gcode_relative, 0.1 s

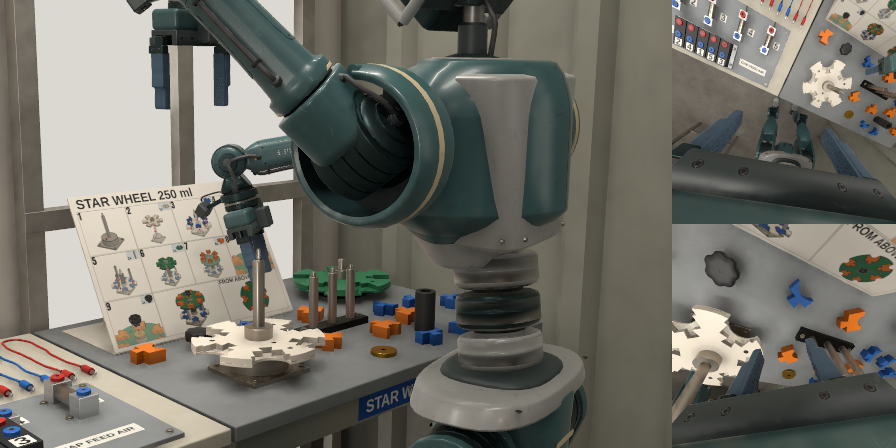R 543 -224 135, -25 -11 -96, 38 -92 0, 59. L 402 109 464, 0 0 -100, 0 -100 0, 110. Base. Camera -471 1078 527, 54 -82 -18, -84 -55 1

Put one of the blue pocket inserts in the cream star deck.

T1 G91 G1 X5.7 Y-4.8 Z-8.5 A0.5 B-2.3 C-9.3 S58.7
